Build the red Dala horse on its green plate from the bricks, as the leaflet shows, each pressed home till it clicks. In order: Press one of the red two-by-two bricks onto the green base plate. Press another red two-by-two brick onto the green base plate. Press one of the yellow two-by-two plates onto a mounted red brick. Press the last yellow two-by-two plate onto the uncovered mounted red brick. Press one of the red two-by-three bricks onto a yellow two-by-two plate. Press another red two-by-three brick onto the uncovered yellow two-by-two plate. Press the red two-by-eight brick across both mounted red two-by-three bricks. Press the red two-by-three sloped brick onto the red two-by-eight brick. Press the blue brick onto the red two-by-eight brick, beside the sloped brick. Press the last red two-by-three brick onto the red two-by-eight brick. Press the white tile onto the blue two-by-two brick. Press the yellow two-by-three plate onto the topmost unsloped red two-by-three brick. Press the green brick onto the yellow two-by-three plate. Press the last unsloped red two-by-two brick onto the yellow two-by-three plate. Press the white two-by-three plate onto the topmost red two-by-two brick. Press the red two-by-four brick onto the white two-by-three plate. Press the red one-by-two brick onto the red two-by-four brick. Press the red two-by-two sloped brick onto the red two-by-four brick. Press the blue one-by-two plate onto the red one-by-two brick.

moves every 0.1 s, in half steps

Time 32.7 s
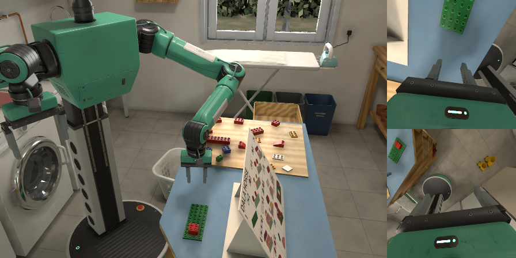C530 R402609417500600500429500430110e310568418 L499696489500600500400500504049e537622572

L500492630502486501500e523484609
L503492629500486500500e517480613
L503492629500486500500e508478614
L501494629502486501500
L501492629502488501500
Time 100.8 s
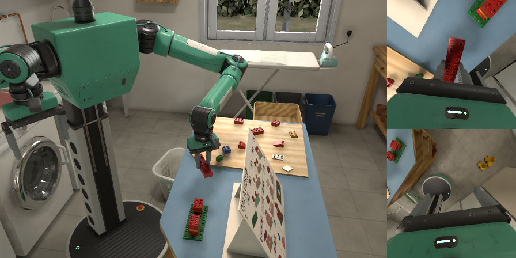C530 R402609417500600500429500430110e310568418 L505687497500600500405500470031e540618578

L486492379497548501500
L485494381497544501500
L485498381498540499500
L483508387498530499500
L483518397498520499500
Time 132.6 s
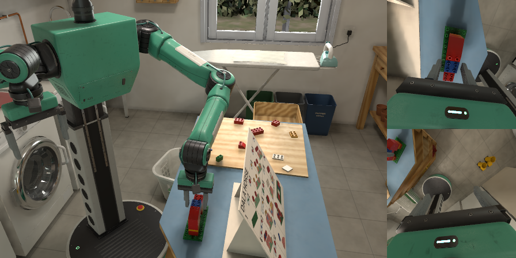C530 R402609417500600500429500430110e310568418 L498691447499600500402499518049e522618536

L499496502
L500480504
L502464511
L507458537
L512464571
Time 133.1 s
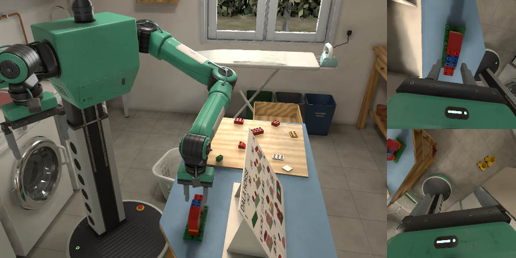C530 R402609417500600500429500430110e310568418 L498685450499600500402499518049e526615539

L518478601500492500500
L521492621500484500500
L520500629500478500500
L518502629502474501500
L515504630502472501500
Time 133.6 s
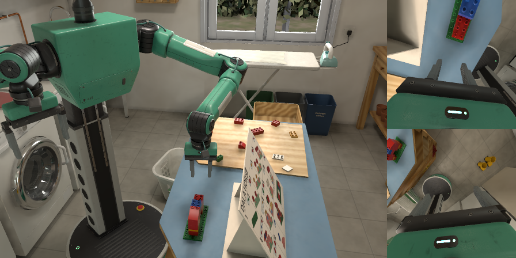C530 R402609417500600500429500430110e310568418 L503682477500600499400500505049e539614566

L515506630502468501500
L520506629502466501500
L527508628502464501500e512486622
L534508626500462500500
L539508624500462500500
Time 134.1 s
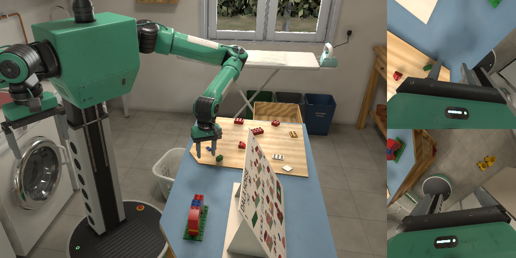C530 R402609417500600500429500430110e310568418 L510684514500600499404499471049e543612600

L545508619502462501500
L549506619502460501500
L550506617500460500500
L550508617500460500500
L551508615502462501500
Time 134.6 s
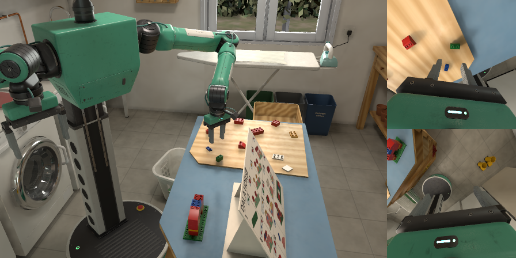C530 R402609418500600500429500430110e310568418 L523687545499600499421499438049e536603634

L552508616502462501500
L551506615500462500500
L551506615501464498500
L549506615500468500500
L551508615500470500500
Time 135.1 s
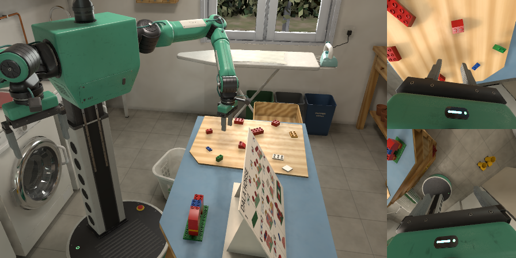C530 R402609418500600500429500430110e310568418 L537689576499600499446499416049e523590658

L550508617500472500500
L550508617502474501500
L551508615502480501500e463468535
L548510610501484498500e465476530
L541514595
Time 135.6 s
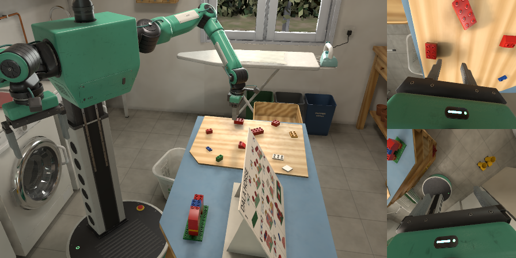C530 R402609418500600500429500430110e310568418 L552692607499600499466499406049e511579669

L530522573
L518524543500500500500
L507522520
L501514509
hold
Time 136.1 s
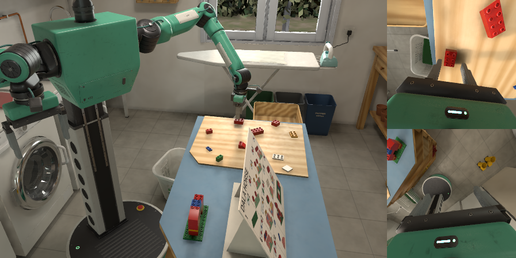C530 R403609418500600500429500430110e310568418 L557698618500600499467499406049e511579669

hold
hold
hold
hold
L499498497
L497498497
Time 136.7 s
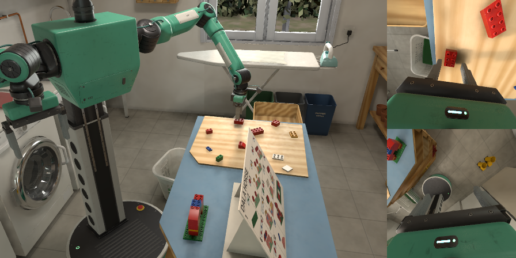C530 R402609418500600500429500430110e310568418 L557698618500600499467499406049e511579669

L497498497
hold
hold
hold
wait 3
L500508504
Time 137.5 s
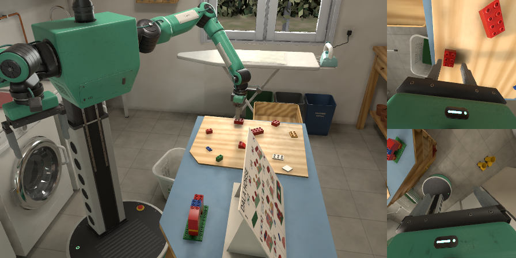C530 R402609418500600500429500430110e310568418 L556698618500600499467499406049e511579669

L503520510503498499500
L503528510
L502530505500498500500
L499526502
L497520501
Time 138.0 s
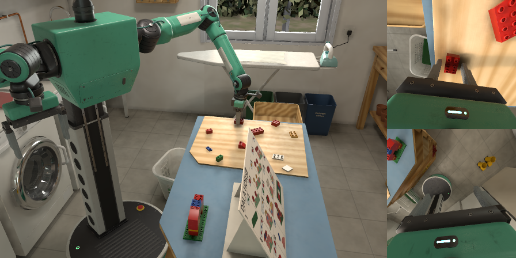C530 R403609418500600500429500430110e310568418 L557705619500600500468500405049e514582666

L497512501
L497506501
hold
hold
L500498500500500500460
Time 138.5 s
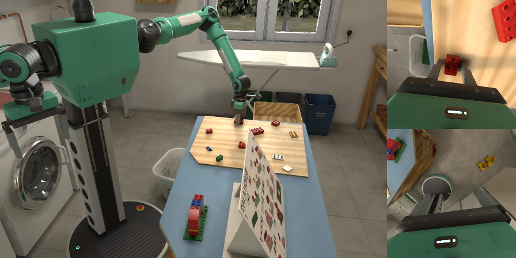C530 R402609418500600500429500430110e310568418 L557707619500600500468500405049e515583665

L498498499500500500460
L498498499500500500460
hold
hold
hold
L497480501
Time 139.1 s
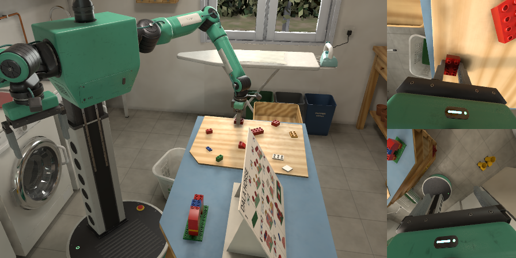C530 R402609418500600500429500430110e310568418 L557707619499600500468500405031e515583665

L496458499
L491440484
L483434461501502498500
L467444430500508500500
L453460403500516500500
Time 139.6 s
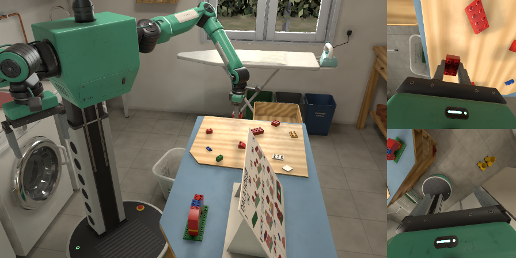C530 R402609418500600500429500430110e310568418 L552692608500600500464500407031e511578669

L448474388500524500500
L449482385500528500500
L449486385497530501500
L446486388497532501500
L446484388500534500500
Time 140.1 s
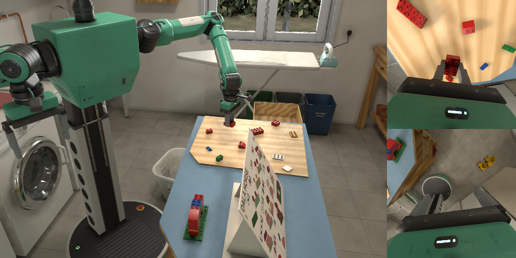C530 R402609418500600500429500430110e310568418 L538688577500600500440500420031e521587660

L447484386500538500500
L447484386498538499500e554546420
L449484387498540499500
L449484385498540499500
L449488387499540502500
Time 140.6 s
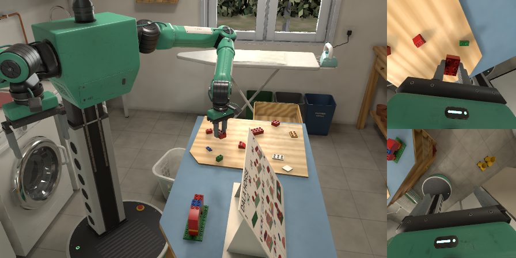C530 R402609417500600500429500430110e310568418 L525684546500600499415500447031e535600638

L451486385500542500500
L456488385498542499500
L458490384498540499500e527528371
L462492381500538500500
L464492380500538500500
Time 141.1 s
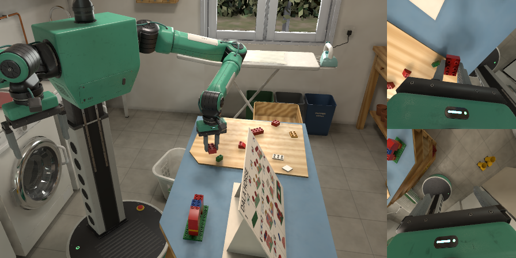C530 R402609417500600500429500430110e310568418 L513681514500600500402500482031e543610605

L466494380498536499500
L468494381498532499500
L468494381498530499500
L468496381498528499500
L468500381498524499500
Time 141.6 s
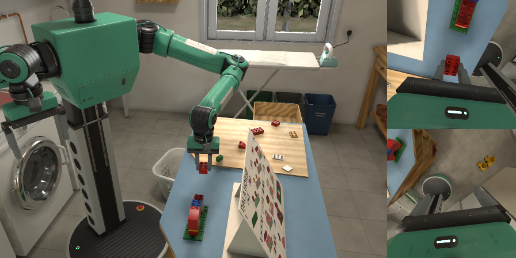C530 R402609417500600500429500430110e310568418 L505681484500600500400500509031e540614571

L472508387498516499500e463504388
L479518398497510501500
L485528422
L490534447498502499500
L497528473
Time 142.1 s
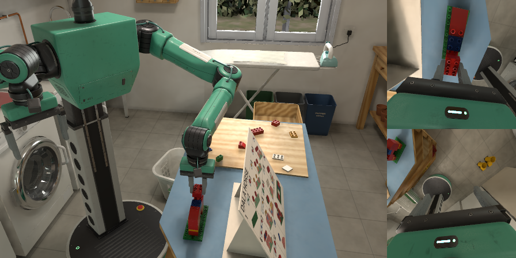C530 R402609417500600500429500430110e310568418 L499687458500600499402500518031e530617547

L499518491
hold
hold
L501498503
hold
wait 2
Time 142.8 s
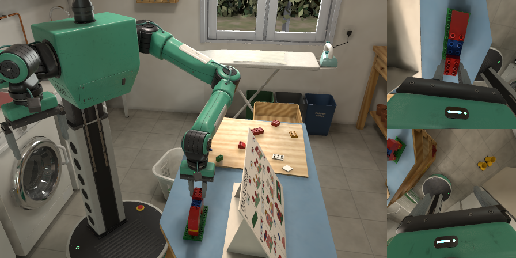C530 R402609417500600500429500430110e310568418 L500689458500600499402500518031e529618546

L500498504
L500498506
hold
L500498504
hold
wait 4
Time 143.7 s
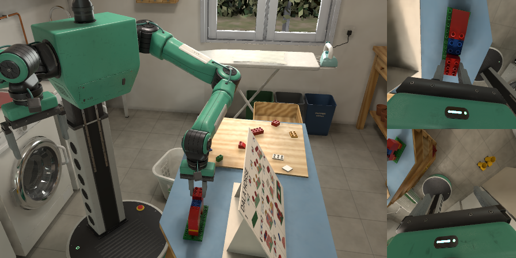C530 R402609417500600500429500430110e310568418 L500689458500600499402500518031e529618546

L501500498502498501500
L500502496
L498502495503500499500
L501502498
L500500500500500500500
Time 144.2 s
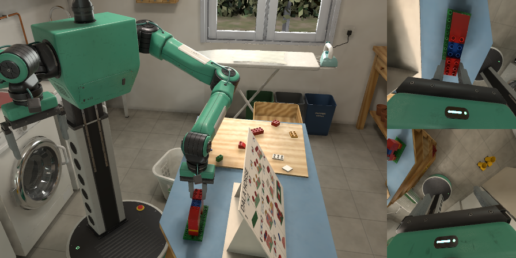C530 R402609417500600500429500430110e310568418 L500690457500600501402500517031e528618544

L499502502
hold
L501504503
L501506503
L501512503
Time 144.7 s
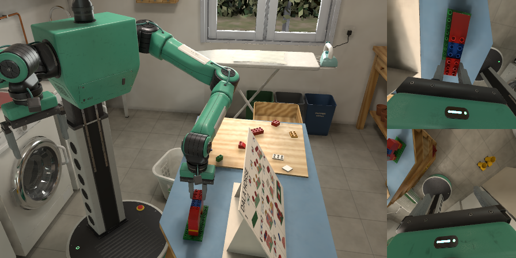C530 R402609417500600500429500430110e310568418 L500690457500600501402500517031e528618544

L501516503
L501520503
L500522504
hold
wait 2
L500508504
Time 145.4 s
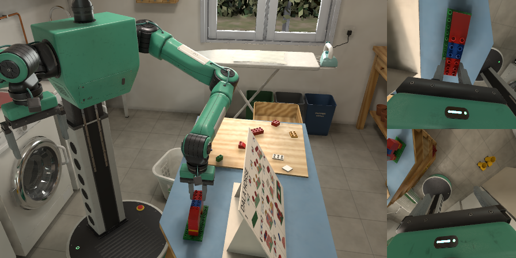C530 R402609417500600500429500430110e310568418 L500691457500600500402500517031e527619544

L501502503
L501500503
L500500504500500500518
L499498504
L499498504
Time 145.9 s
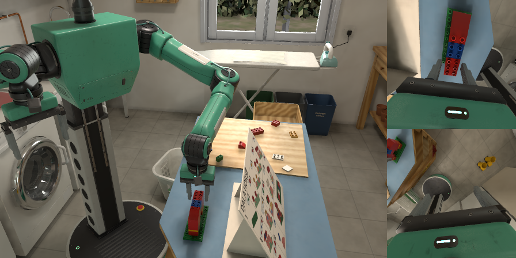C530 R402609417500600500429500430110e310568418 L500691457500600501402500517049e527619544

hold
L501496503
L500480504
L501464509
L506458534
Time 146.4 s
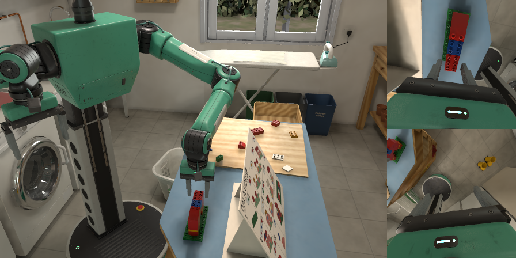C530 R402609417500600500429500430110e310568418 L500687457500600501402500517049e529617545

L511464568500498500500
L512480599500490500500
L511494619499480502500
L505504628499472502500
L501508629500466500500
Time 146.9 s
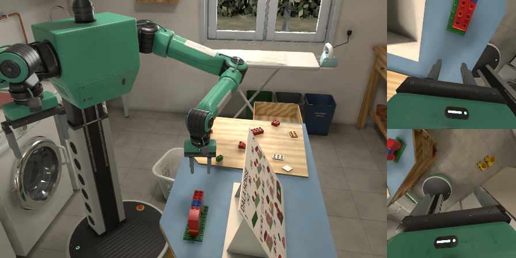C530 R402609417500600500429500430110e310568418 L502683483500600500400500504049e539615568

L496510629502462501500
L494510628502460501500
L494508628502460501500
L499510628500460500500
L517510624500460500500e495478620
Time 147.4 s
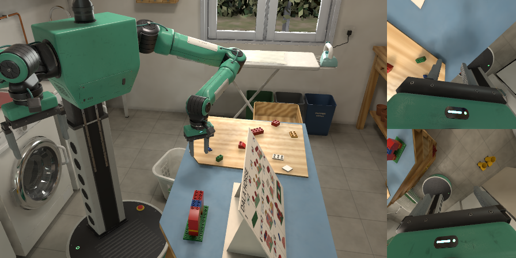C530 R402609417500600500429500430110e310568418 L502686520500600500406500465049e542616600

L539510611502460501500
L574510571502464501500
L605510527500468500500
L621508496500476500500
L624506483502484501500
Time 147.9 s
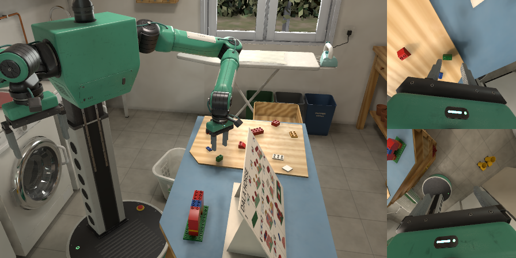C530 R402609417500600500429500430110e310568418 L527689531499600500420500440049e540609620

L622506477500492500500
L622504477
L622504477e510498461
L622504477501500498500e511500455
L620506477e510506446
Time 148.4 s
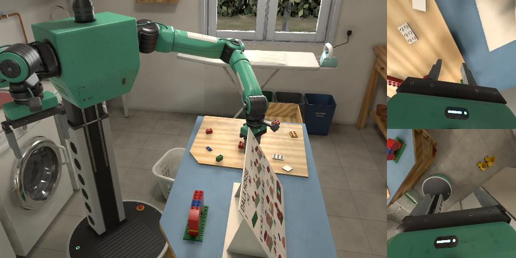C530 R402609417500600500429500430110e310568418 L560690524499600501422500438049e542609613

L622506476e509506441
L622506476
L618508476
L599514482
L576520486
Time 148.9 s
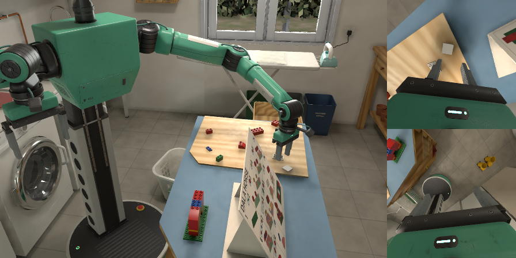C530 R402609417500600500429500430110e310568418 L591694518499600500422499438049e543611596

L544522491
L519522494
L504514500
hold
L499500502
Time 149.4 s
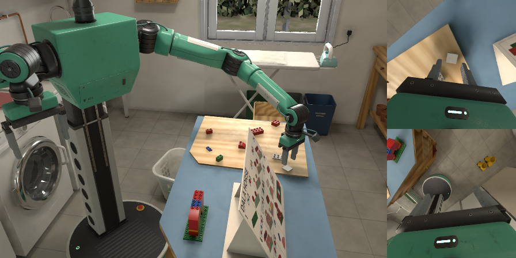C530 R402609417500600500429500430110e310568418 L595698517500600500422500438049e542614589

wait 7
L497498501
hold
hold
hold
L497508501499500502500
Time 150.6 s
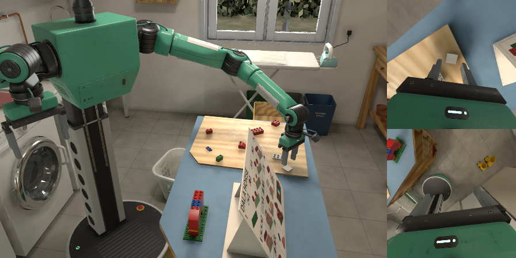C530 R402609417500600500429500430110e310568418 L595698517500600500422500438049e542614589

L497520501
L497528501
L498528499
L497524501
L497520501
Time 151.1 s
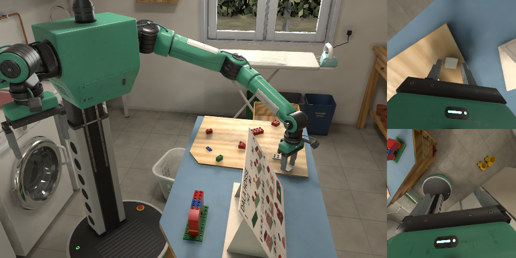C530 R402609417500600500429500430110e310568418 L595705517499600500422499438049e541617586

L499512502
L499504502
L499500502
L497498501500500500460
L497498501500500500460
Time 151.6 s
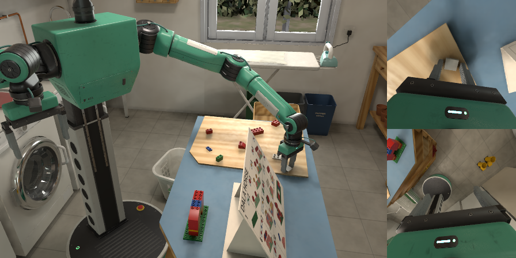C530 R402609417500600500429500430110e310568418 L595707517499600500422499438033e541618585

L499498502498500499460
L499498502498500499490
L499498502500500500490
L497498501500500500490
hold
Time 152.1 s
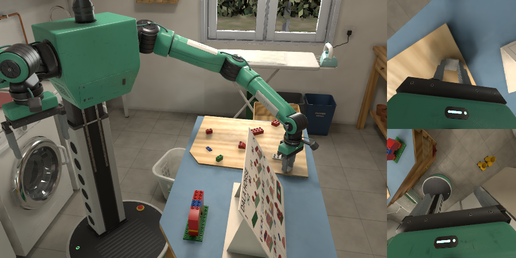C530 R402609417500600500429500430110e310568418 L595707517499600500422499438031e541618586

hold
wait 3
L499478502
L495458502
L478440507
L453436512
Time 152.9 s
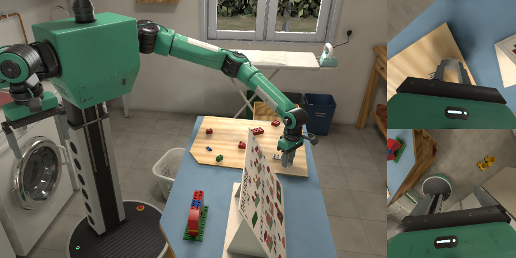C530 R402609417500600500429500430110e310568418 L594701517500600500422499438031e542615591

L416444520
L386464525
L370478528
L368484527
L368488527502500501500
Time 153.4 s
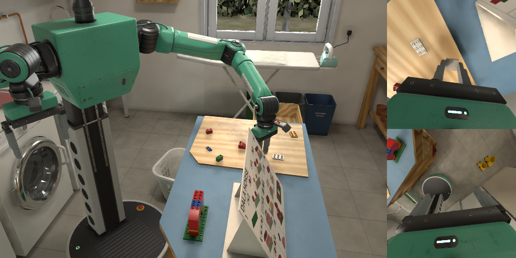C530 R402609418500600500429500430110e310568418 L565690523500600499422500438031e542609611

L365490528
L365488528e494490532
L368486527499502502500
L368486521499510502500
L368488510499520502500
